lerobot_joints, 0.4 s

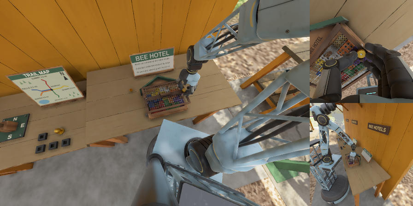R joints -39 7 -15 136 0 40 127, 431 163 147, -2 -5 -100, -21 -98 5, 21, tips 0 -23 176, 30 17 177, 0 22 178, -30 18 177. Torso joints 451. Base. Camera -4 224 759, 39 14 -91, 34 -94 0
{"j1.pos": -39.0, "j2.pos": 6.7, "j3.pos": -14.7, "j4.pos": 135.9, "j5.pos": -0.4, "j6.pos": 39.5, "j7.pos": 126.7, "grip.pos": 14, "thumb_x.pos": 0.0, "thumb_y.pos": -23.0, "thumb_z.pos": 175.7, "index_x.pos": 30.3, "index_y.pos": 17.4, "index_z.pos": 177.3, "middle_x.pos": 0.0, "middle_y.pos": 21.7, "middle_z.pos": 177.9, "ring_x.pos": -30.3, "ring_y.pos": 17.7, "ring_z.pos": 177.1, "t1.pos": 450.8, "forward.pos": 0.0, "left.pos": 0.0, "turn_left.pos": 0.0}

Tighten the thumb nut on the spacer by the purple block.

{"j1.pos": -41.3, "j2.pos": 7.4, "j3.pos": -18.5, "j4.pos": 135.3, "j5.pos": 2.4, "j6.pos": 40.6, "j7.pos": 161.8, "grip.pos": 13, "thumb_x.pos": 0.0, "thumb_y.pos": -23.3, "thumb_z.pos": 175.3, "index_x.pos": 30.3, "index_y.pos": 17.2, "index_z.pos": 177.3, "middle_x.pos": 0.0, "middle_y.pos": 22.5, "middle_z.pos": 177.7, "ring_x.pos": -30.3, "ring_y.pos": 17.4, "ring_z.pos": 177.1, "t1.pos": 450.7, "forward.pos": 0.0, "left.pos": 0.0, "turn_left.pos": 0.0}
